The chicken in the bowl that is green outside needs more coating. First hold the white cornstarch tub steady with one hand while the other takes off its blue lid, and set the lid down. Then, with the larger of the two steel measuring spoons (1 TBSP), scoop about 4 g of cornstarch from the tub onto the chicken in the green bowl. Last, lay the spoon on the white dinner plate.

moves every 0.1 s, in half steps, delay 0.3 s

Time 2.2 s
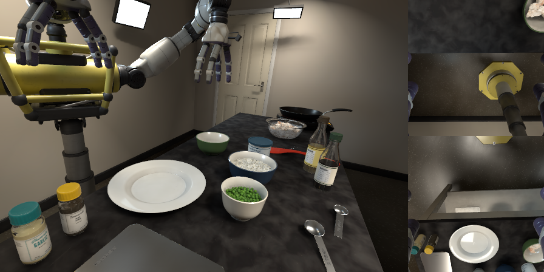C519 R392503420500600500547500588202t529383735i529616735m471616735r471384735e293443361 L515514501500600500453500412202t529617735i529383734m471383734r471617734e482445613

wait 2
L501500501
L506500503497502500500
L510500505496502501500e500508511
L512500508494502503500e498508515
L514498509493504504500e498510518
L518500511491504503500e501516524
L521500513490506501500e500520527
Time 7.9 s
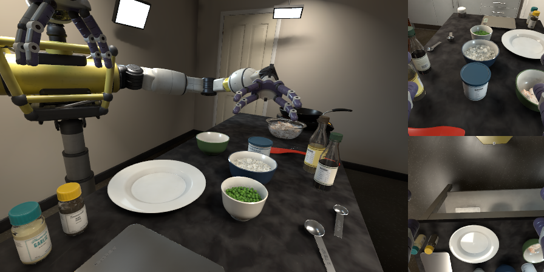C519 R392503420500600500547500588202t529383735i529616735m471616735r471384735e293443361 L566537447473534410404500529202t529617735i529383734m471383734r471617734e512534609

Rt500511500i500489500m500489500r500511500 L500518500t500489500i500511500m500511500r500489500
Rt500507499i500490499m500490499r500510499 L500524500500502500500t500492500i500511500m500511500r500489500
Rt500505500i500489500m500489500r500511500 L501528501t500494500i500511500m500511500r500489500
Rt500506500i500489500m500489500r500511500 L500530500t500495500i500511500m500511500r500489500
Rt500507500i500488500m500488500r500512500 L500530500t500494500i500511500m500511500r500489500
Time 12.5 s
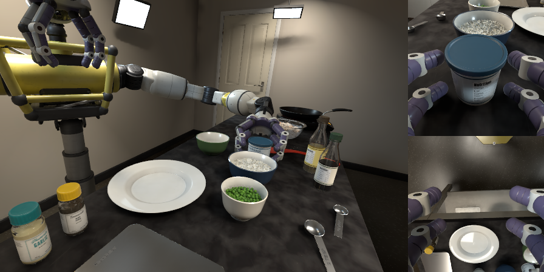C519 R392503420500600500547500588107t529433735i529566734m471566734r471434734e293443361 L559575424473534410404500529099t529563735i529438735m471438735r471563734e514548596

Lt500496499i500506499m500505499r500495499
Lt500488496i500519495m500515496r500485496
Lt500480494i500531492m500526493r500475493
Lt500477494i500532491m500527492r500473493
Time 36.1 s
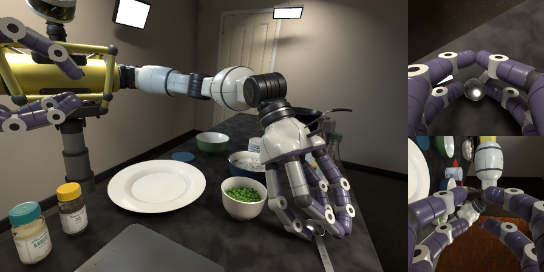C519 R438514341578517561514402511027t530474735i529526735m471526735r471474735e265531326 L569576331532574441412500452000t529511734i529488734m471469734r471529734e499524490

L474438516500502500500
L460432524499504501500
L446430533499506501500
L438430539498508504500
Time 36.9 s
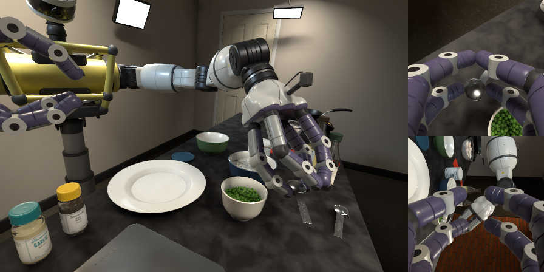C519 R438514341578517561514402511027t530474735i529526735m471526735r471474735e265531326 L554552340531572438411499455000t529511734i529488734m471469734r471529734e508515506

L422460551493528510500
L420466552491530511500
R507502504 L419468554490530512500
R514502512 L418464552490532512500
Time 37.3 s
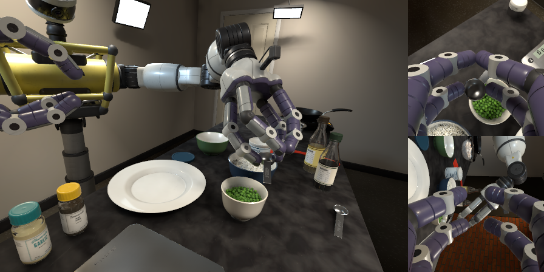C519 R438514341578517560514402511027t530474735i529526735m471526735r471474735e265531326 L537541350520569431406495467000t529511734i529488734m471469734r471529734e514514521

R525506521 L417468552490532512500
R536508527 L419466551488532511500
R545510534 L417466552488532511500
R548510537 L417466552488532511500e508516550
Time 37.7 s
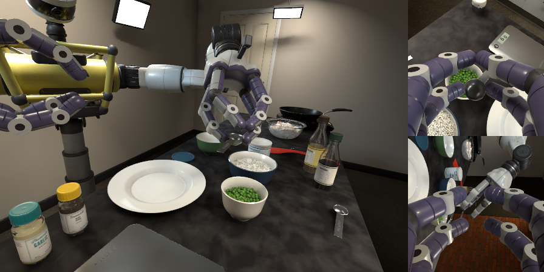C519 R441515343578517561514402511027t530474735i529526735m471526735r471474735e267531326 L519533361502564423402488487000t529511734i529488734m471469734r471529734e519518537

R547510538 L419468551490532510500
R545510534 L419466551490532510500
R544508533 L422468548490532510500
R540508531 L429470544491530511500
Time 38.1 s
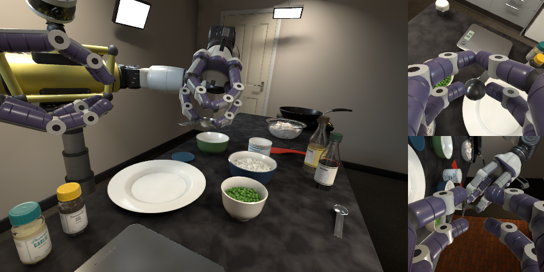C519 R451517351577518561514402511027t530474735i529526735m471526735r471474735e275532327 L501526372484557419402483508000t529511734i529488734m471469734r471529734e521522549

R529506522 L448478532494522508500
R518506513 L464484520496516507500
R508502506 L481492509
hold
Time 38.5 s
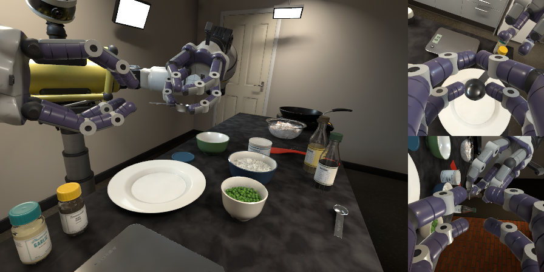C519 R459519357577518561514402511027t530474735i529526735m471526735r471474735e282532329 L486520381467550420406480526000t529511734i529488734m471469734r471529734e521526555

L500500500
hold
hold
hold
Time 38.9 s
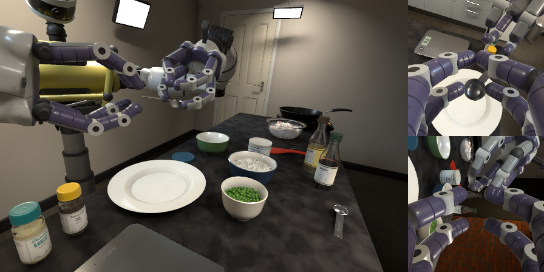C519 R460519358578517561514402511027t530474735i529526735m471526735r471474735e283532329 L484519382463549421407479530000t529511734i529488734m471469734r471529734e521527555

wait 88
R503502503501502499500
R508504509
R515510516502502496500
R522512521502502496500
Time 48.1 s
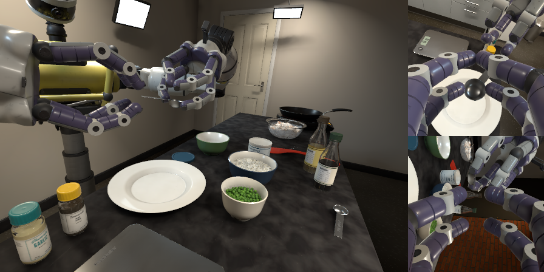C519 R460519358578517560513401511027t530474735i529526735m471526735r471474735e282532329 L484519382463549421407478531000t529511734i529488734m471469734r471529734e521528555

R525514524502504496500
R523510522
R521506519
R519504512
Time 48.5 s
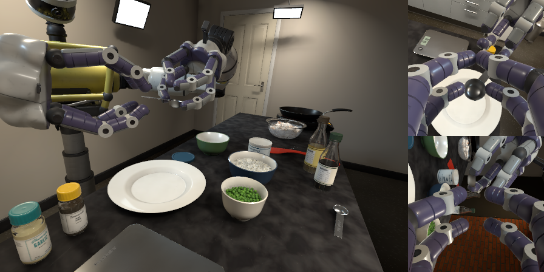C519 R465521362579515559511401509027t530474735i529526735m471526735r471474735e284535330 L484519382463549421407478531000t529511734i529488734m471469734r471529734e521528555

R514502509
R508500506
R503500503
hold
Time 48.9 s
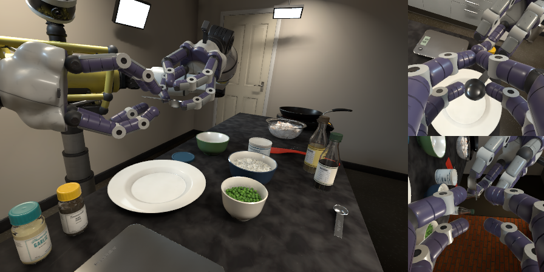C519 R469522365580514559511401509027t530474735i529526735m471526735r471474735e288536330 L484519382463549421407478531000t529511734i529488734m471469734r471529734e521528555

hold
hold
hold
hold
Rt500506500i500494500m500494500r500506500 Lt500499499
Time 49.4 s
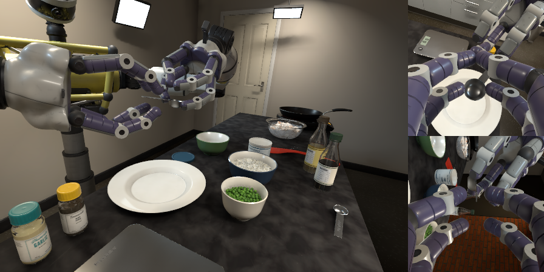C519 R469522365580514559511401509027t530474735i529526735m471526735r471474735e288535330 L484519382463549421407478531000t529511734i529488734m471469734r471529734e521528555

hold
Rt500506500i500494500m500494500r500506500
Rt500506500i500494500m500494500r500506500
Rt500506500i500494500m500494500r500506500
Rt500506499i500494499m500494499r500506499
Rt500506499i500494499m500494499r500507499
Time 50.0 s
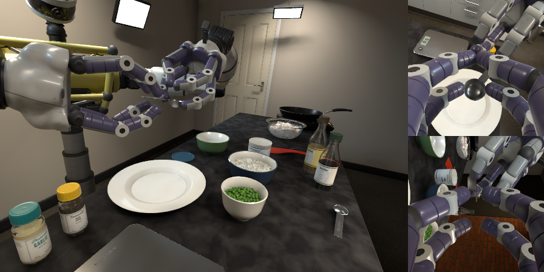C519 R469522365580514559511401509013t530481735i529520735m471519735r471481735e288535330 L484519382463549421407478531000t529511734i529488734m471469734r471529734e521528555

Rt500505500i500494500m500495500
Rt499500500i500499500m500499500r500501500 Lt500498500
Rt500508496i500487494m500488494r500512494
Rt500516491i500476487m500477488r500523488
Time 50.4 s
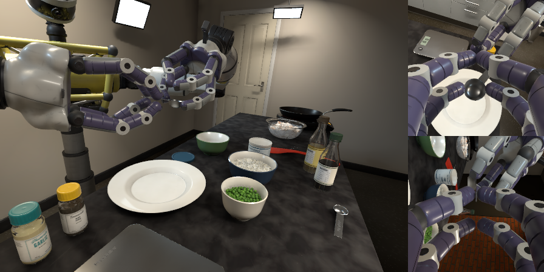C519 R469522365580514559511401509000t530488734i529514735m471513734r471488735e288535330 L484519382463549421407478531000t529511734i529488734m471469734r471529734e521528555

Rt500521489i500470484m500471484r500530484 Lt500498499
hold
hold
Lt500498499
hold
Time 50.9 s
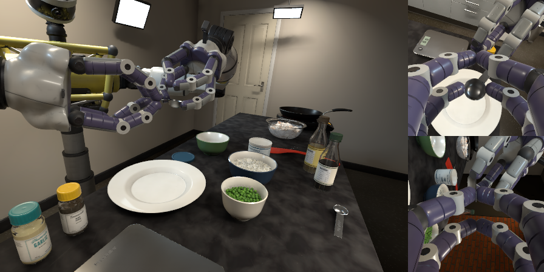C519 R469522365580514559511401509000t529490733i529511734m471510733r471491733e288535330 L484519382463549421407478531000t529511734i529488734m471469734r471529734e521528555

R500500500501500499500
hold
hold
hold
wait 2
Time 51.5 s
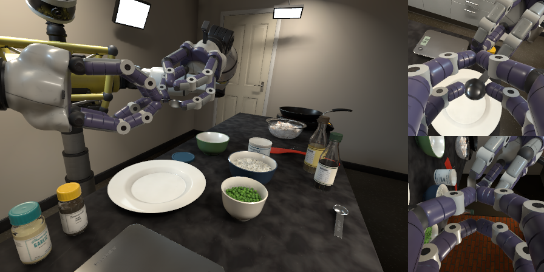C519 R469522365580513559510401509000t529490733i529511734m471510733r471491733e288536331 L484519382463549421407478531000t529511734i529488734m471469734r471529734e521528555

hold
hold
hold
hold
hold
hold
hold
hold
hold
hold
hold
Li500502499
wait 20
Ri499471485
Ri499471485
Ri499471485 Li500503499
Ri499471485
Ri499471485
Ri499470485
Ri499470485 Lt500499499i500502499
Ri499471485 Lt500510501i500491501m500497500r500504500
Ri499471485 Lt500531503i500470502m500482501r500520501
Ri499471485 Lt500546501i500462501m500470500r500531500
Ri499471485 Lt500533500i500461500m500474500r500527500
Ri499471485 Lt500521498i500474498
Ri498471485 Li500486499
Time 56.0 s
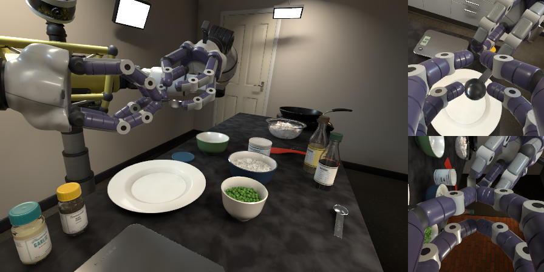C519 R469522365580513559510401509000t529490733i529511734m471510733r471491733e288536331 L484519382463549421407478531039t529534736i529469736m471458735r471542735e521528555

Ri498471485 Lm500498500
Ri498471485
Ri498471485
Ri498471485 Lt500499500i500501500
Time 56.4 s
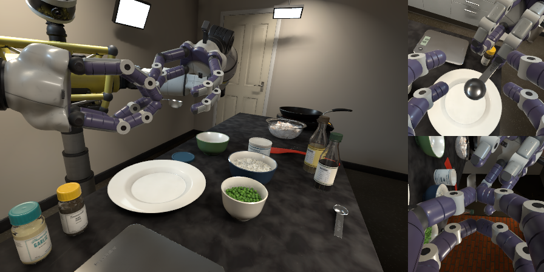C519 R469522365580513559510401509000t529490733i529511734m471510733r471491733e288536331 L484519382463549421407478531100t529563735i529437735m471438735r471562735e521528555

Ri498471485
Ri498471485
Ri498470485
Ri498470485
Ri498471485 L503494506
R499500499i498471485 L507488513499500499500
R493498496i498471485 L513478526497500497500
R486496491i498470485 L520474536496500498500
R475490482499500501500i498470485 L535480547496500498500
R465484478497500506500i498471485 L549496553494500497500e499500558
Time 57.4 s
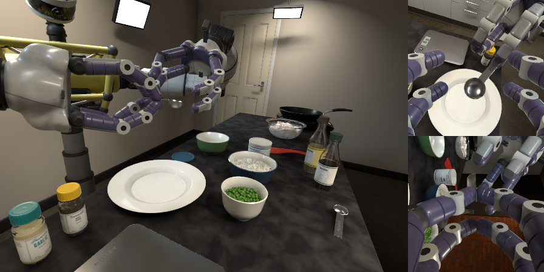C519 R469522365580513559510401509000t529490733i529511734m471510733r471491733e287536330 L484517384463549421407479531100t529563734i529437735m471438735r471562735e521527558

R453472473493498510500i498471485 L566516556494500497500
R444462473490498515500i498471485 L576530561494500497500
R444450473485498519500i498471485 L583538560494500497500
R444448475484496523500i498470485 L581538558494500497500
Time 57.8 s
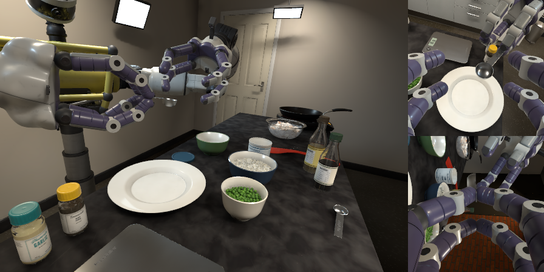C519 R463520361580516558513401510000t529490733i529511734m471510733r471491733e281532328 L493514394465547419406483531100t529563734i529438735m471438735r471562735e521528570

R443442474482496525500i498470485 L584542558494500497500
R444444475482496525500i498471485 L583538560494498497500e486514565
R447446475482496525500i498471485 L584540561496498496500e486504562
R451450477485496522500i498471485 L584538561496498496500
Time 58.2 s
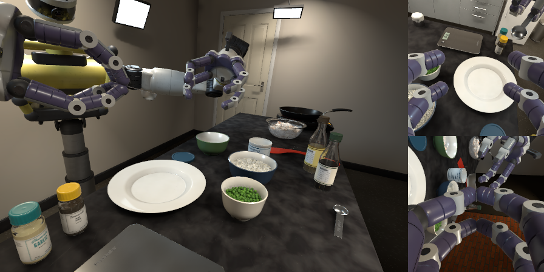C519 R451510355576531556525405519000t529490733i529511734m471510733r471491733e274513327 L510521406466544417406487531100t529563734i529438735m471438735r471562735e519533584

R464464482487498518500t501519491i498470485 L583544560496498496500
R479476489492498512500i498470485 L581542558494498497500
R489488497496498507500i498470484 L580540559494498497500
Ri498471484 L584540561496498496500
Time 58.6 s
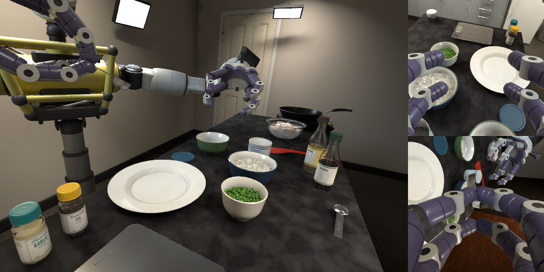C519 R439501351570548553538412529000t529490733i529511734m471510733r471491733e272498329 L527529419468541414405491531100t529563734i529438735m471438735r471562735e516535597

Ri498471484 L583538560496498496500
Ri498471485 L581538558496498496500
Ri498471485 L580540557496498496500e492500521
Ri498471485 L576542552496498496500e492500518
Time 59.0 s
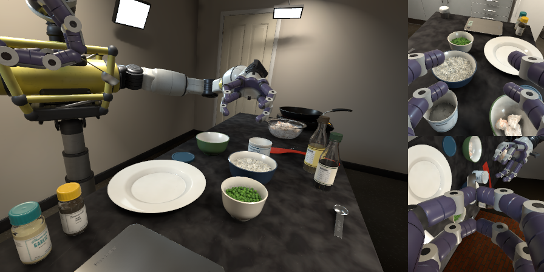C519 R437499350568552552541415532000t530490733i529511733m471510733r471491733e272495330 L545537432470537412405495531100t529563734i529438735m471438735r471562735e513537605

Ri498471485 L562550540497498497500
Ri498471485 L546558526499498499500
Ri498471485 L524568502
Ri498471485 L508572488
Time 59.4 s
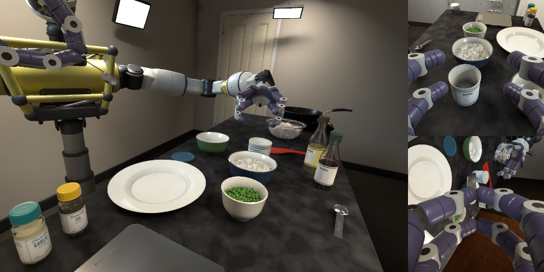C519 R437499350567552552541415532000t530490733i529511733m471510733r471491733e272495329 L561546444471534411405499530100t529563734i529438735m471438735r471562735e512538609

Ri498471485 L495560483501498499500
Ri498471485 L496540487
Ri498471485 L497518494
Ri498471485
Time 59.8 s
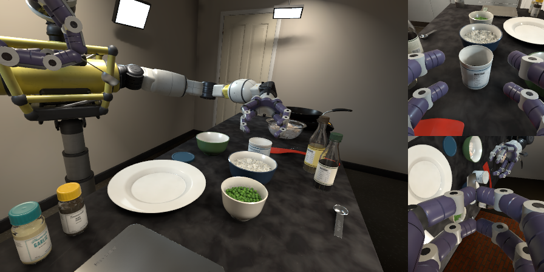C519 R437499350567552552541415532000t530490733i529511733m471510733r471491733e272495330 L566560444471534410405500530100t529563734i529438735m471438735r471562735e512542607

Ri498471485
Ri498471485
Ri498471485
Ri498471485
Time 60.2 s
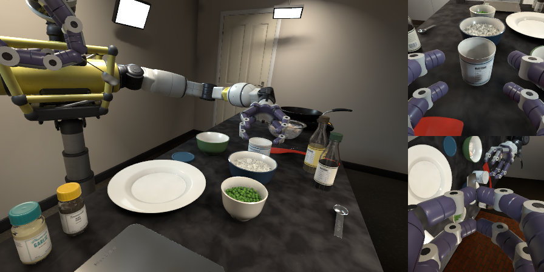C519 R437499350567552552541415532000t530490733i529511733m471510733r471491733e273495330 L566563443472534410404500530100t529563734i529438735m471438735r471562735e511543607

Ri498471485 L497502497
Ri498471485 L495508491
Ri498471485 L494516481
Ri498471485 L490526471
Ri498471485 L487532463
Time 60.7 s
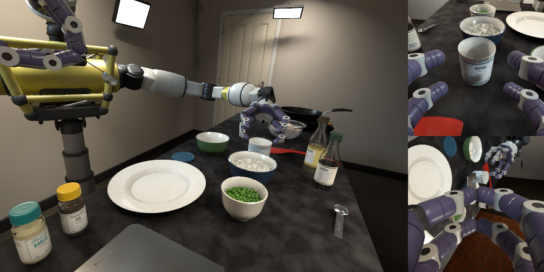C519 R437499350567552552541415532000t530490733i529511733m471510733r471491733e273495330 L565563443472534410404500530100t529563734i529438735m471438735r471562735e512543607

Ri498471485 L484532460499498501500
Ri498471485 L486528458
Ri498471485 L486522461e506510478
Ri498471485 L489516461e506506478
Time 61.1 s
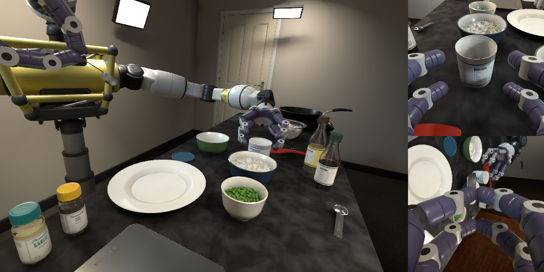C519 R437499350567552552541415532000t530490733i529511733m471510733r471491733e273495330 L563569436472534410405500530100t529563734i529438735m471438735r471562735e512547603

Ri498471485 L489514464
Ri498471485 L491514470
Ri498471485 L494510479
Ri498471485 L496506487
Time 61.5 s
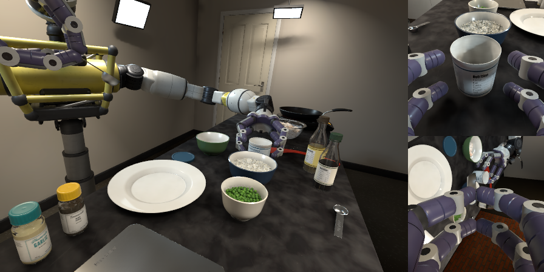C519 R437499350567552552541415532000t530490733i529511733m471510733r471491733e273495330 L560573428472534410404500529100t529563734i529438735m471438735r471562735e513549598

Ri498471485
Ri498471485
Rt500520490i498471485
Ri499471485
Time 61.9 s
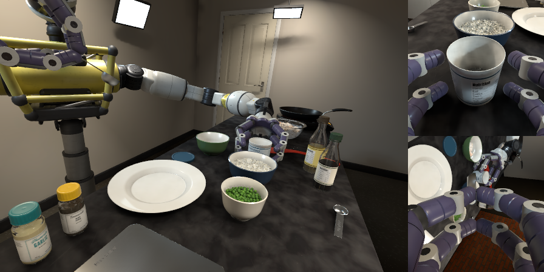C519 R437499350567552552541415532000t530490733i529511733m471510733r471491733e273495330 L559575424473534410404500529100t529563734i529438735m471438735r471562735e514551596

Ri499471485 Lt500489500i500511500m500511500r500489500
Ri499471485 Lt500488500i500512500m500512500r500488500
Ri499471485 Lt500488500i500512500m500512500r500488500
Ri499471485 Lt500498499i500503499m500503499r500497499
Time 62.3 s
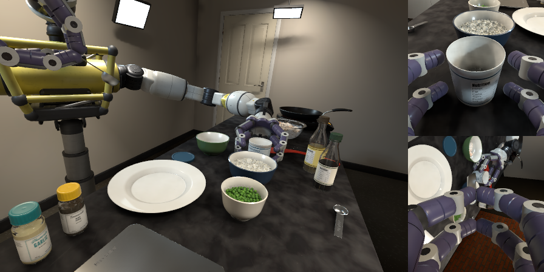C519 R437499350567552552541415532000t530490733i529511733m471510733r471491733e273495330 L559575424473534410404500529094t529560735i529440735m471440735r471560735e514551596

Ri499471485 Lt500491498i500514497m500513497r500487497
Ri499471485 Lt500482496i500526494m500524494r500476494
Ri499471485 Lt500475495i500535491m500532492r500468492
Ri499471485 Lt500475494i500535491
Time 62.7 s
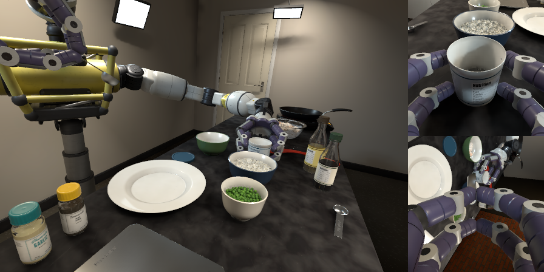C519 R437499350567552552541415532000t530490733i529511733m471510733r471491733e273495330 L559575424473534410404500529077t529551734i529449734m471451734r471549734e514551596

Ri499471485 Lm500532492r500469492
Ri499471485
Ri499471485 Lr500469491
Ri499471485
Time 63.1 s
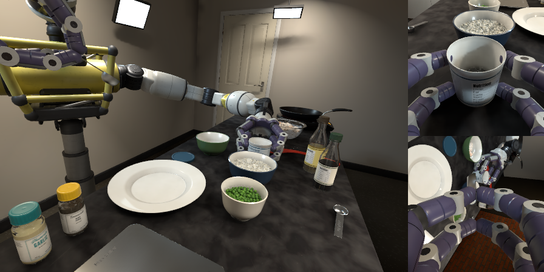C519 R437499350567552552541415532000t530490733i529511733m471510733r471491733e273495330 L559575424473534410404500529074t529550734i529450734m471453734r471547734e514551596

Ri499471485
Ri499471485
Ri499471485
Ri499471485 L500496500
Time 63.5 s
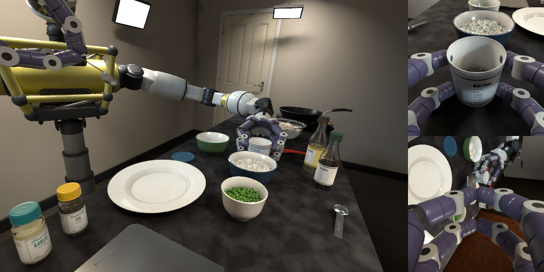C519 R437499350567552552541415532000t530490733i529511733m471510733r471491733e273495330 L559575424473534410404500529074t529550734i529450734m471453734r471547734e514551596

Ri499471485 L500486500
Ri499471485 L500470500
Ri499471485 L500454500
Ri499471485 L497440500
L494434497
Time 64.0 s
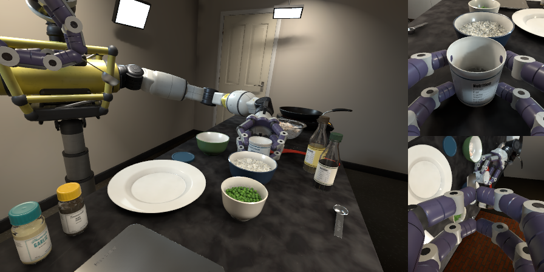C519 R437499350567552552541415532000t530490733i529511733m471510733r471491733e273495330 L559572424473533410404500529074t529550734i529450734m471453734r471547734e514550596

L483434494501500499500
L465438486503500497500
L447444481503498497500
L436450478502496496500e501468516
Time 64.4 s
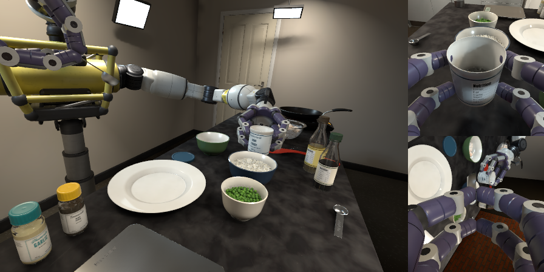C519 R437499350567552552541415532000t530490733i529511733m471510733r471491733e273495330 L557560423473534410404500529074t529550734i529450734m471453734r471547734e515546596

L426460476503496494500
L422468475504496493500
L417480473506496492500
L416488472506494492500
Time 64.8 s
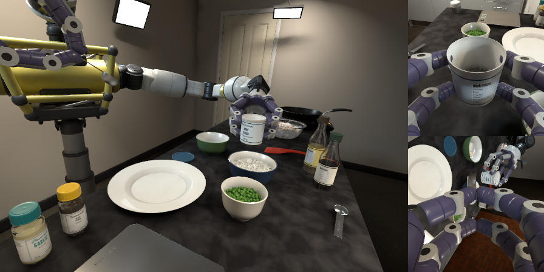C519 R437499350567552552541415532000t530490733i529511733m471510733r471491733e273495330 L545549419477538410403502526074t529550734i529450734m471453734r471547734e515539599

L413492471506494492500
L410492471507494490500
R504502502499500501500 L415494470507494490500
R511502509498500504500 L415494470509494492500
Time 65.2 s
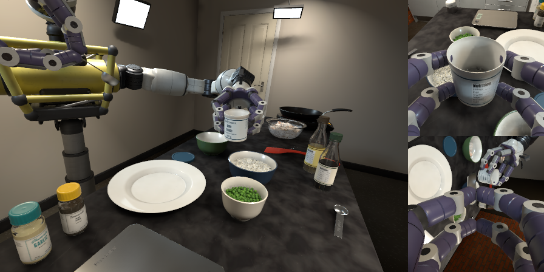C519 R437499350567552552541415532000t530490733i529511733m471510733r471491733e273495330 L530547413483543411403507522074t529550734i529450734m471453734r471547734e515536600

R523504519494500508500 L415496470509494492500
R538506532490500512500 L415492470507494490500e513486455
R552506541487500515500 L410494471507494490500
R559510546485502516500 L412494470509494492500
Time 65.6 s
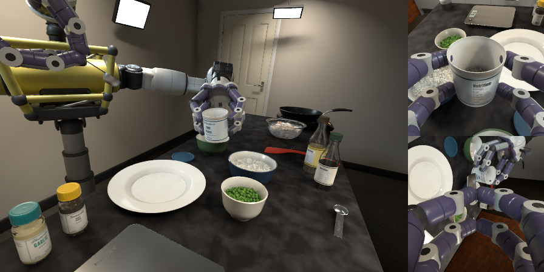C519 R439499351565555552544416534000t530490733i529511733m471510733r471491733e276493331 L510546406493550413402513516074t529550734i529450734m471453734r471547734e517533594

R561508547484502518500 L418494470509496492500
R560510550482502519500 L419494472509496492500
R563510550482502519500 L430496478507496493500
R563510550484502518500 L451498483506496495500
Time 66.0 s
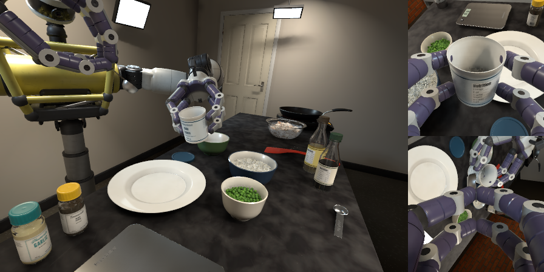C519 R450502360558567547553425541000t530490733i529511733m471510733r471491733e292484337 L492545400501555416402519511074t529550734i529450734m471453734r471547734e520531581

R562510549482502516500 L471498489
R558510544484502515500
R548508540485502514500
R534506528490502510500
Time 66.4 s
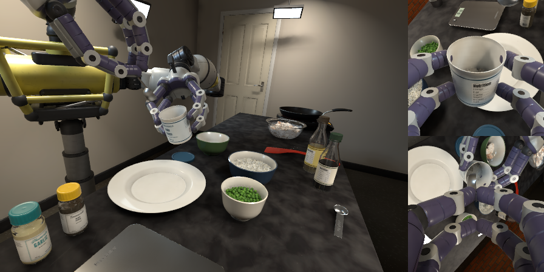C519 R463504369548579540562438548000t530490733i529511733m471510733r471491733e312474350 L482544396507558419403523508074t529550734i529450734m471453734r471547734e521530568

R519502515493502504500
hold
R501500501
hold
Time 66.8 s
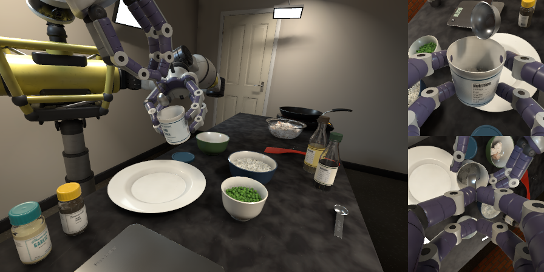C519 R470506376541585534567447552000t530490733i529511733m471510733r471491733e324470360 L481544396506558419403523509074t529550734i529450734m471453734r471547734e521530568

R500500500500502500500
hold
R500500500500500500500
R501504501
